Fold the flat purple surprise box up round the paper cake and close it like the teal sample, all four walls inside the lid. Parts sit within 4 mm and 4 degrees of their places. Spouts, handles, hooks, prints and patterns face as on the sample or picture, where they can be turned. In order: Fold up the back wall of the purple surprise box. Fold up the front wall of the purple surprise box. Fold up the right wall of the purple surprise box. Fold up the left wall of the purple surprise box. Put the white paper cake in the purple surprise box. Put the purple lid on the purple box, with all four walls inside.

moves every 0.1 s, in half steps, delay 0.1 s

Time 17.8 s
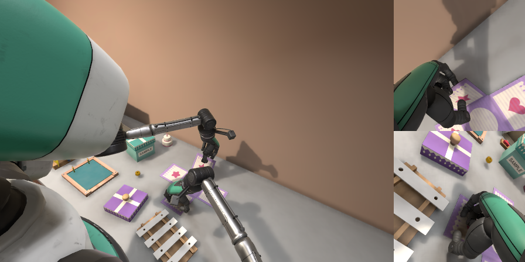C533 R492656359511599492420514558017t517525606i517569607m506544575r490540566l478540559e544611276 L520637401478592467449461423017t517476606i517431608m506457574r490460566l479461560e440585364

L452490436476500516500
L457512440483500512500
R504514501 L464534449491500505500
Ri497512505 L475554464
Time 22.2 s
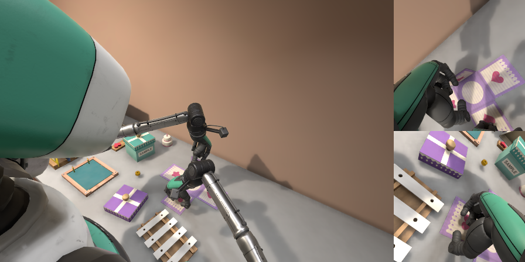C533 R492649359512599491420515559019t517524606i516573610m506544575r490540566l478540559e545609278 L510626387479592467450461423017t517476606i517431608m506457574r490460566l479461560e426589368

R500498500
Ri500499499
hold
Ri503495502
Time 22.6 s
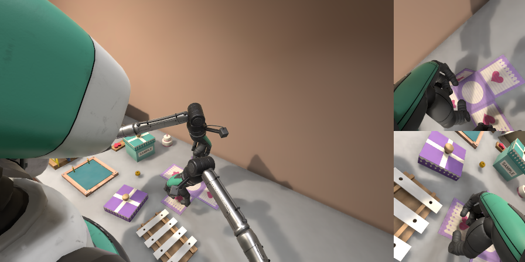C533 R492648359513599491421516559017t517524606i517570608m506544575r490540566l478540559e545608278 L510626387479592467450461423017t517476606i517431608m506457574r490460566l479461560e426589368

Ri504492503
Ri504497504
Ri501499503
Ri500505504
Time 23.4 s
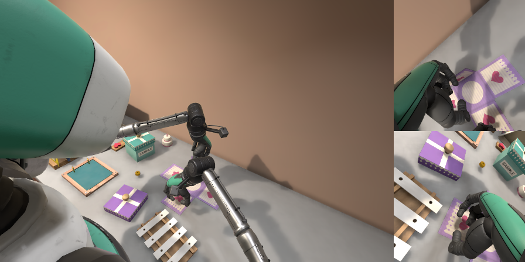C533 R492648359513599490421516559018t517524606i521570616m506544575r490540566l478540559e545608278 L510626387479592467450461423017t517476606i517431608m506457574r490460566l479461560e426589368

Ri500505503
Ri500504503
Ri500504503
Ri500504502
Ri500505502
R500498500i500505502
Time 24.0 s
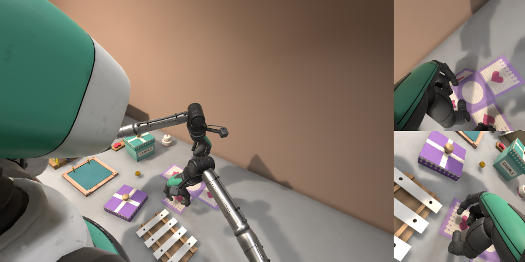C533 R492648359513599490421516559022t517524606i521578622m506544575r490540566l478540559e545608278 L510626387479592467450461423017t517476606i517431608m506457574r490460566l479461560e426589368

R502494499500502500500i500505502
R504492499503506501500i500505502
R506490500505510503500i500505501
R508494499505512503500i500506501
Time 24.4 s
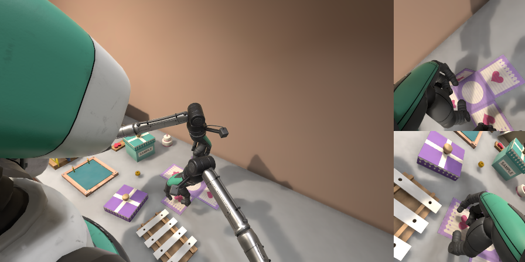C533 R493647359512599491422515560025t517524606i521585624m506544575r490540566l478540559e546608278 L510626387479592467450461423017t517476606i517431608m506457574r490460566l479461560e426589368

R510500499504514505500i500506501
R510506499504516505500i500505501
R510506499506516504500i500505500
R510504499506516504500i500506500
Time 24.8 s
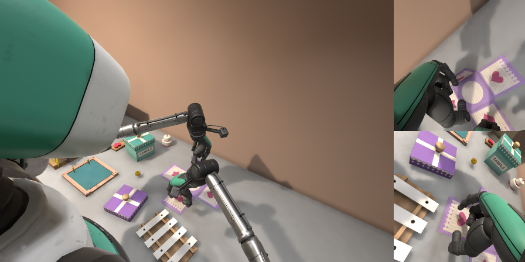C533 R494647359508599493428511568029t517524606i521592625m506544575r490540566l478540559e547610274 L510626387479592467450461423017t517476606i517431608m506457574r490460566l479461560e426589368

R510506499506516504500i500506500
R510506499505516503500i500505500
R510506499505516503500i500506499
R510506499506516504500i501507498
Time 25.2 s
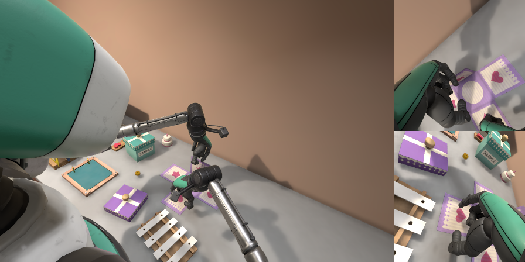C533 R496648359505600496436506576032t517524606i521599625m506544575r490540566l478540559e548611269 L510626387479592467450461423017t517476606i517431608m506457574r490460566l479461560e426589368

R510506499506516504500i501507498
R512506498506516504500
R510506499506516504500i500503499
R510504499506516504500i500503499
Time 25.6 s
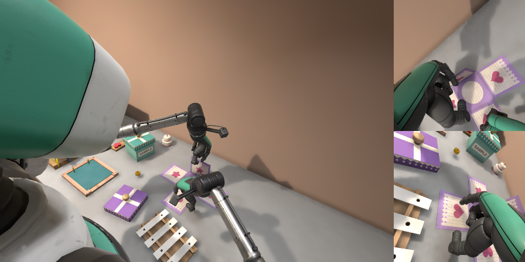C533 R499649359501600500445501583036t517524606i522607623m506544575r490540566l478540559e548613264 L510626387479592467450461423017t517476606i517431608m506457574r490460566l479461560e426589368

R510504499506516504500
R510502499505516503500
R508500499505514503500
R506500500503510503500
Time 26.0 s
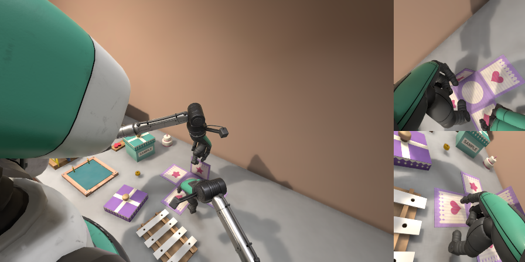C533 R501650359498600504455496589038t517524606i522610622m506544575r490540566l478540559e548614260 L510626387479592467450461423017t517476606i517431608m506457574r490460566l479461560e426589368

R504500499503506501500
hold
hold
hold
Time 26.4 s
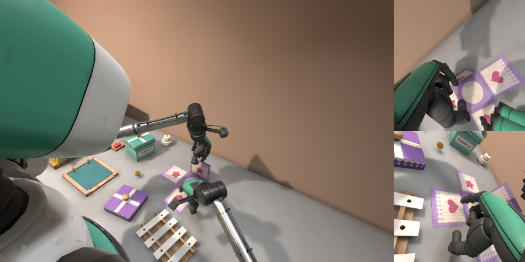C533 R501650359497600506460493591038t517524606i522610622m506544575r490540566l478540559e548615258 L510626387479592467450461423017t517476606i517431608m506457574r490460566l479461560e426589368

R500510500
R500520500
R499522498
R500518500
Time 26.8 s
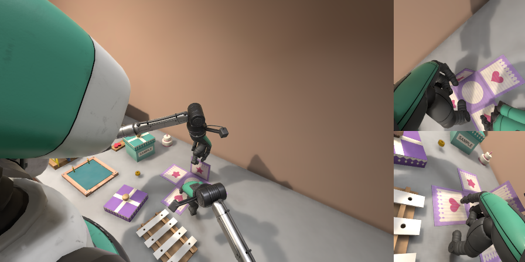C533 R501652359497600506460493591038t517524606i522610622m506544575r490540566l478540559e547616258 L510626387479592467450461423017t517476606i517431608m506457574r490460566l479461560e426589368

R500514500
R500512500
hold
R499504498i499498501
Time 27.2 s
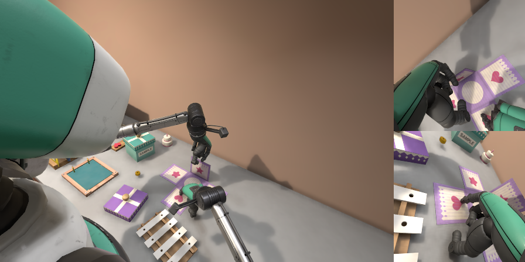C533 R501655360497600507460493591038t517524606i522611622m506544575r490540566l478540559e547616257 L510626387479592467450461423017t517476606i517431608m506457574r490460566l479461560e426589368

Ri499494502
Ri499492503
R500504500i500490503
R500508500i500492503
R501510497i501492503
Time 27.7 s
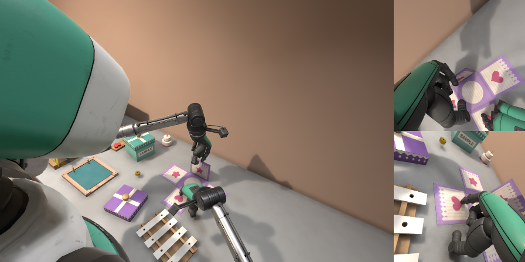C533 R501655360497600507460492591037t517524606i521609623m506544575r490540566l478540559e547616257 L510626387479592467450461423017t517476606i517431608m506457574r490460566l479461560e426589368

Ri501492503
Ri502492503 L500500500
R501510497i502494502
Ri502497501
R503510497i502501500 L502500499
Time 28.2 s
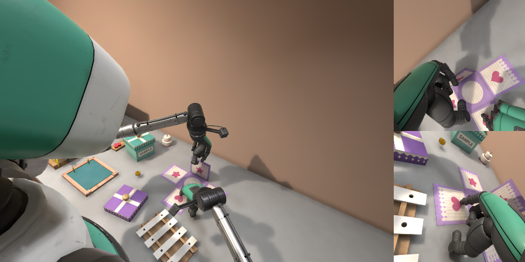C533 R501655360496600508460491591036t517524606i522607624m506544575r490540566l478540559e547616257 L510626387479592467450461423017t517476606i517431608m506457574r490460566l479461560e426589368

R513508494i501504498 L510500499
R525506492i501506497 L523500494
R539504489i499506497 L537498492
R549504488i497507496 L547498489
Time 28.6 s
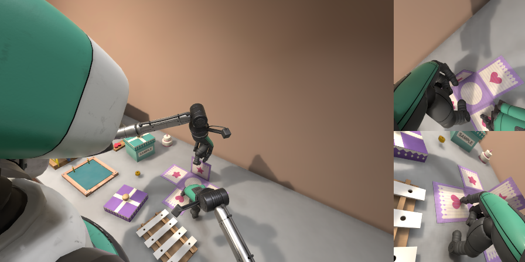C533 R504655359497600508459492591038t517524606i524612622m506544575r490540566l478540559e548616256 L513626386479592467450461423017t517476606i517431608m506457574r490460566l479461560e428589367

R553504487i495507496 L551498488
R551502489i495504497 L549500488
R544500492i496501499 L541500491
R534498493 L530498494
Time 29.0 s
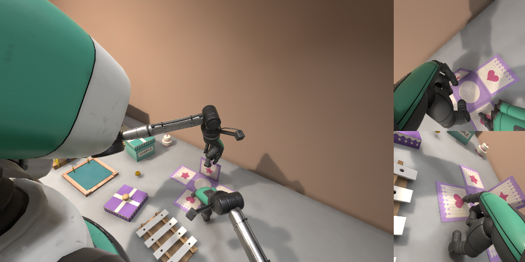C533 R514655357497600507459493591041t517524606i519616619m506544575r490540566l478540559e552613252 L523626384478592467450461423017t517476606i517431608m506457574r490460566l479461560e437587365

R518488496i498501499 L516500497
R508478498i498502499 L506500498
R500480500i498502498
hold
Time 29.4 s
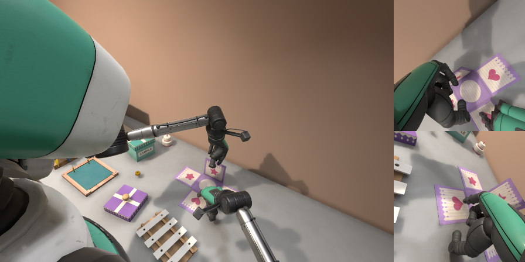C533 R518653356497600506460493591040t517524606i516615620m506544575r490540566l478540559e554611250 L526626384479592467450461423017t517476606i517431608m506457574r490460566l479461560e441585363

Ri499501499
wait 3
L500498500
hold
hold
L499498498
hold
hold
